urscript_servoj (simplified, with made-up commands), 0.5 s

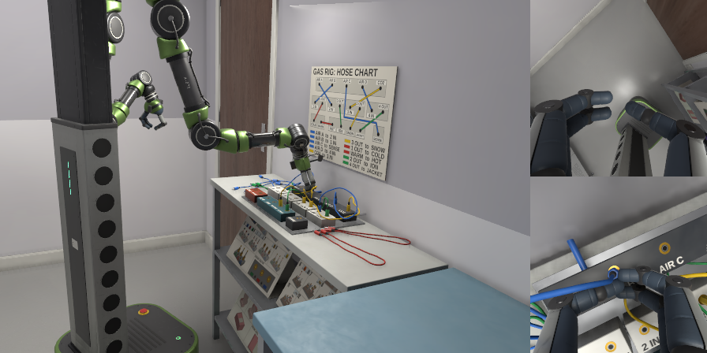R joints 31 11 83 31 -74 90, 551 -467 894, 16 -29 -94, -66 -74 12, 0, tips 0 -2 126, 12 7 130, -12 2 128. L joints 27 -14 140 29 -110 100, 358 340 1060, 11 31 -94, 48 -85 -23, 16, tips 0 17 130, 12 -16 131, -12 -16 131. Torso joints 744. Base. Camera -721 -1388 1334, 72 66 -24, 68 -73 3
right: servoj([0.5412, 0.1919, 1.4542, 0.5465, -1.2911, 1.5686])
right: rq_move(255)
right: set_thumb([0.000, -0.002, 0.126])
right: set_index([0.012, 0.007, 0.130])
right: set_middle([-0.012, 0.002, 0.128])
left: servoj([0.4652, -0.2412, 2.4475, 0.4984, -1.9205, 1.7462])
left: rq_move(223)
left: set_thumb([0.000, 0.017, 0.130])
left: set_index([0.012, -0.016, 0.131])
left: set_middle([-0.012, -0.016, 0.131])
set_torso([0.744])
set_base([0.000, 0.000, 0.0000])

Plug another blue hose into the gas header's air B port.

right: servoj([0.5287, 0.2035, 1.4285, 0.5453, -1.2739, 1.5683])
right: set_thumb([0.000, 0.013, 0.112])
right: set_index([0.012, -0.011, 0.119])
right: set_middle([-0.012, -0.012, 0.119])
left: servoj([0.4641, -0.2382, 2.4435, 0.4978, -1.9202, 1.7469])
left: rq_move(224)
